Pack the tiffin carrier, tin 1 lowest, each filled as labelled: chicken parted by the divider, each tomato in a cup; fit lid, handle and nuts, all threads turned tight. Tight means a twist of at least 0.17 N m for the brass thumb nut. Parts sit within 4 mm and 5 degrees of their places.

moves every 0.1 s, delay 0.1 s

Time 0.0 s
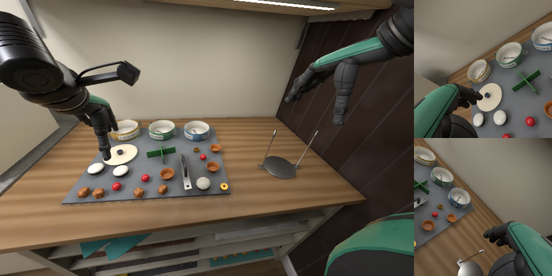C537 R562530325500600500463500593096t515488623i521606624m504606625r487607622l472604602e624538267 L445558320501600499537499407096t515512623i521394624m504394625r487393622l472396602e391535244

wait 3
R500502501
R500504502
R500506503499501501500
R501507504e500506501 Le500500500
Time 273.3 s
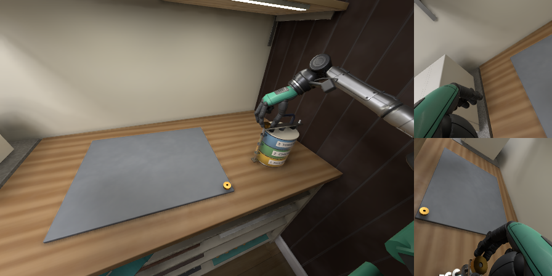C537 R562565367500600501402500520023t515526624i524563626m506565625r490540566l478539560e612537290 L393538278501600499553499415096t515512623i521394624m504394625r487393622l472396602e380533188

R501500500500556500500
R501500500501556500500i499494498m499494498r500500497l501500497
R501500500501556500500r500500497
R501500500501556500500l500500498
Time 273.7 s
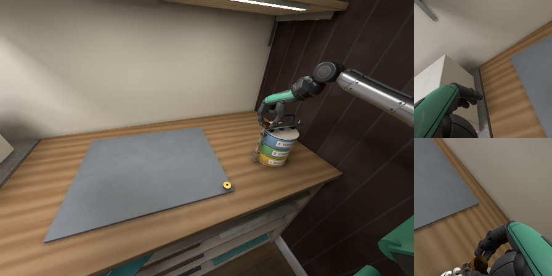C537 R563565368501600500441500581020t515529624i524564625m506565625r490540563l479539557e619536279 L393538278501600499553499415096t515512623i521394624m504394625r487393622l472396602e380533188

R501499501500557501500r500500497l500500498
R501499501500557501500
R502499501500555500500r500501497l500501498e480503532
R501499500500547499500
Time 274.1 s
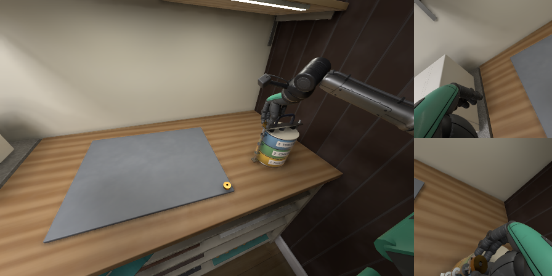C537 R563565368499600500524500597020t516529624i524564625m506564625r491540559l479539554e615537286 L393538278501600499553499415096t515512623i521394624m504394625r487393622l472396602e380533188

R501499500500536499500
R502499500500520500500r499501499l500501498
R502499499500508500500
hold
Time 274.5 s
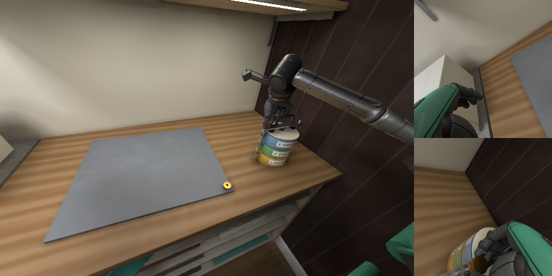C537 R563566368500600500561500579020t515528624i524563625m506564625r491541557l479540552e610538292 L393538278501600499553499415096t515512623i521394624m504394625r487393622l472396602e380533188

Rt499511498r500501499l500501499
R501499500
Rt500505498i499498499m500498499
Rt500500499i500501500m500499500r500499501l500499500
Rt500499500m500501500
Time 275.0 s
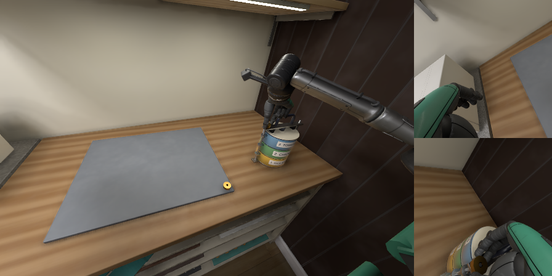C537 R563566367500600500562500578021t515527624i524563625m506564625r490542556l478542551e609538293 L393538278501600499553499415096t515512623i521394624m504394625r487393622l472396602e380533188

Rt500499500i500502500m500502500
Rt500498500i500502500m500503500
Rt500498500i500503500m500503500
Rt500498500
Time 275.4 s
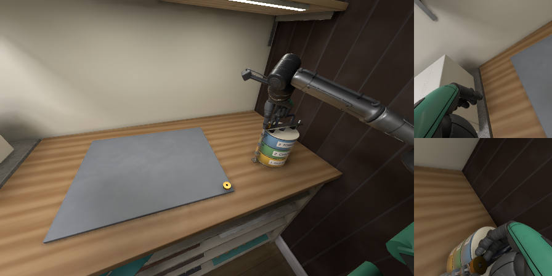C537 R563565368500600500562500578026t515525624i524565625m506566625r490541557l478541551e609538293 L392538278501600499553499415096t515512623i521394624m504394625r487393622l472396602e380533188

Rt500499500i500503500m500502500r500500502l501499503
Rm500502500r500501504
Ri500502500r500500505l501499506
hold
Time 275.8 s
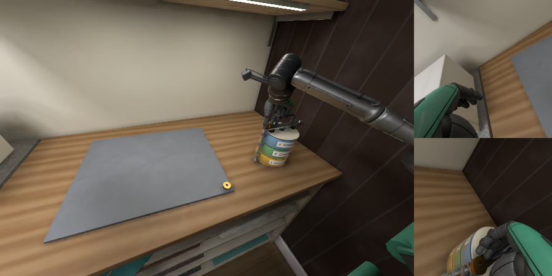C537 R563565368500600500562500578030t515524624i524568625m506569625r490541560l479540554e609538292 L392538278501600499553499415096t515512623i521394624m504394625r487393622l472396602e380533188

Rl500499503
R500500500r500500502l500500502
R500498500l500500502
R499490500r500500502
R495481499500499500500r500500502
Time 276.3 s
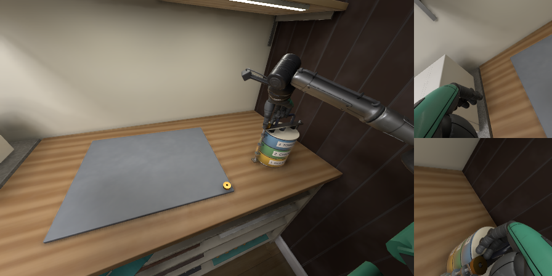C537 R563565368500600500562500578031t515524624i524569625m506569625r490541564l478539558e609538293 L392538278501600499553499415096t515512623i521394624m504394625r487393622l472396602e380533188

R482473497500492500500e494493507
R468470495500483500500l500500501e492491509
R453471492500475500500
R443475491500471500500
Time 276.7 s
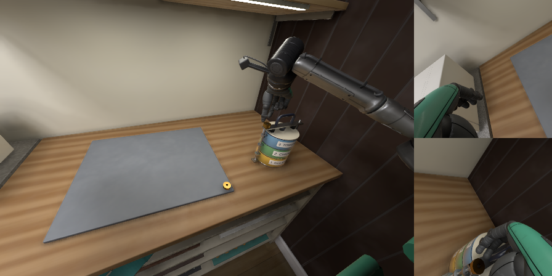C537 R556556367500600500553500585031t515524624i524569625m506569625r490541565l478539559e607535295 L393538278501600499553499415096t515512623i521394624m504394625r487393622l472396602e380533188

R438477490500469500500
R438478490500468500500t500501500
R438478490500468500500
R439479491500469500500e472490518
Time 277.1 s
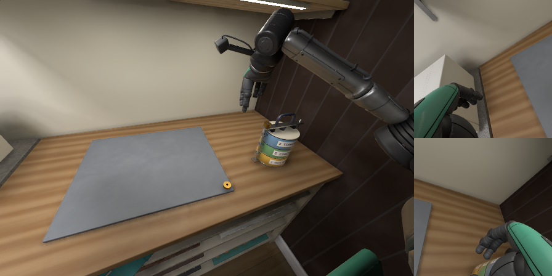C537 R530545362500600500509500600030t515524624i524569625m506569625r490541566l478539560e596532304 L393537278501600499553499415096t515512623i521394624m504394625r487393622l472396602e380533188

R444480491500472501500
R452482492500476501500
R465488494500482501500
R476491497500487501500
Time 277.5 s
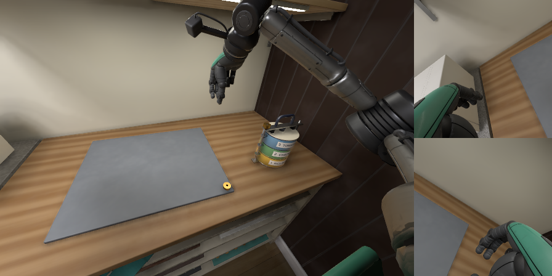C537 R510539360500600500475500597030t515525624i524569625m506569625r490541566l478539560e587530309 L392538278501600499553499415096t515512623i521394624m504394625r487393622l472396602e380533188

R488495499
hold
hold
hold
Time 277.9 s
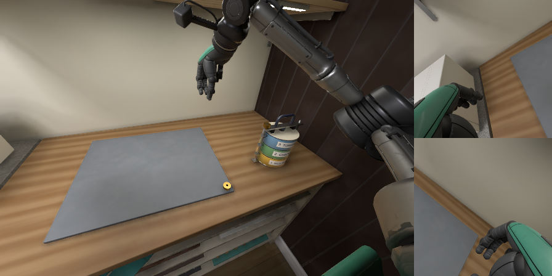C537 R504537359499600500464500593030t515525624i524569625m506569625r490541566l478539560e583529311 L392538278501600499553499415096t515512623i521394624m504394625r487393622l472396602e380533188

hold
B500499499
B499494496
B497485489
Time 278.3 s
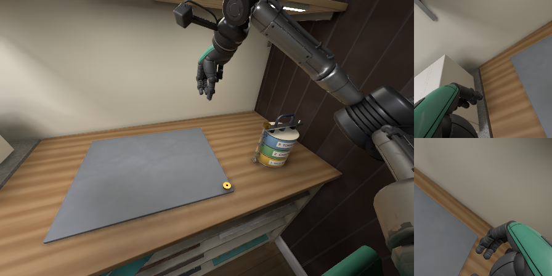C537 R504537359499600500464500593030t515525624i524569625m506569625r490541566l478539560e583529311 L392538278501600499553499415096t515512623i521394624m504394625r487393622l472396602e380533188

R502500500 B494474481
B491463473
B489455468
B488449463
